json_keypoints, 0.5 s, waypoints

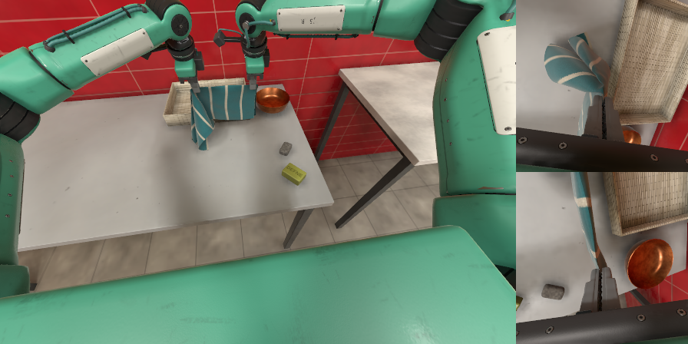R 714 -81 228, 29 1 -96, 96 -3 29, 2. L 719 106 230, 30 1 -95, 95 -2 30, 2. Base. Head -9 54. Camera 128 -11 550, 57 -9 -82, -15 -99 0
{"right": {"points": [679.0, -81.4, 342.8, 703.4, -80.4, 224.8, 724.8, -81.0, 231.3]}, "left": {"points": [682.4, 105.6, 344.9, 729.1, 106.3, 233.8, 708.0, 106.7, 227.1]}, "base": [0.0, 0.0, 0.000], "head": [-0.149, 0.951]}

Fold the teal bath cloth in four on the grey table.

{"right": {"points": [674.9, -71.9, 353.4, 700.6, -70.8, 235.7, 719.7, -71.3, 241.6]}, "left": {"points": [676.9, 114.5, 355.7, 723.2, 115.1, 244.5, 702.9, 115.5, 238.0]}, "base": [0.0, -0.5, 0.000], "head": [-0.133, 0.946]}
